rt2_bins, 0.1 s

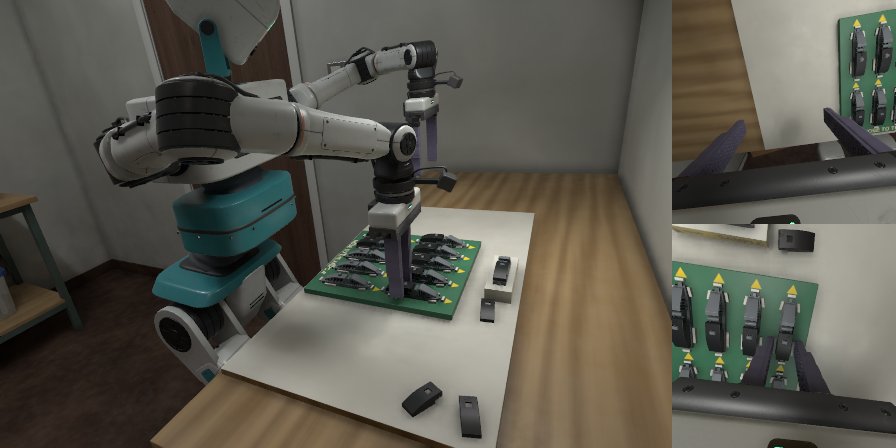R 463 -94 45, 0 0 -100, -4 -100 0, 34. L 413 306 164, 0 0 -100, -4 -100 0, 128. Base. Camera 667 -685 426, -44 82 -37, 89 43 -12

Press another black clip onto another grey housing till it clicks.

0 128 128 131 128 128 128 188 128 128 128 128 128 128 0 128 128 128
